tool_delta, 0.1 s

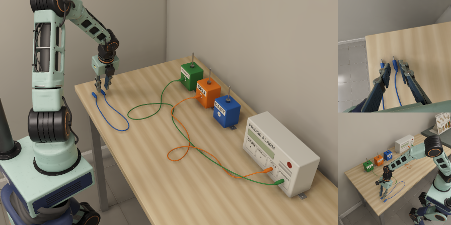R -271 1008 1444, -19 94 28, 83 0 56, 27. Base. Camera 1052, 1 62 78, 100 -2 0

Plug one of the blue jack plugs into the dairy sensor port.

R495500515500500500500 B500500500
